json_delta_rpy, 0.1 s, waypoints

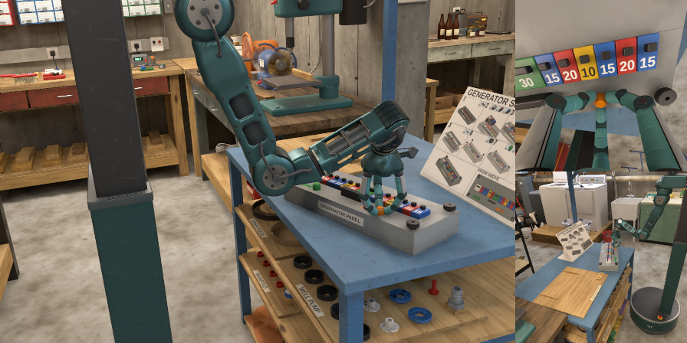R 459 5 77, 0 0 -100, -35 -94 0, 18, tips 0 -18 152, 14 8 151, -16 9 151. Base. Camera -113 -959 576, 26 90 -34, 95 -30 -6

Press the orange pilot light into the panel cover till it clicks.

{"arm": {"position": {"x": 0.5, "y": 1.1, "z": -1.9}, "rotation": {"roll": -0.1, "pitch": -0.4, "yaw": 0.0}, "grip": 0.23, "thumb": {"thumb_x": 0.0, "thumb_y": -7.3, "thumb_z": -0.2}, "index": {"index_x": 7.8, "index_y": 4.4, "index_z": -0.4}, "middle": {"middle_x": -7.5, "middle_y": 4.0, "middle_z": -0.4}}, "base": {"forward": 0.4, "left": 0.0, "turn_left": 0.1}}
